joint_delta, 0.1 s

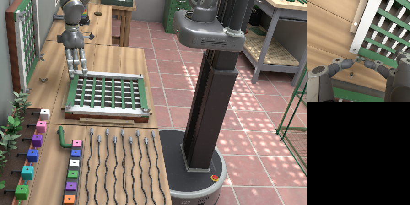R joints 36 73 60 97 -91 68 -79, 626 61 865, -1 3 -100, -35 94 3, 29, tips 0 -28 158, 30 109 169, 0 24 160, -30 108 169. Torso joints 851. Base. Camera 484 1468 1600, -16 -83 -54, -99 10 13

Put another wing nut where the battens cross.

R525490496526503493497485t500502499i500500500m500497499r500500500 B500500500
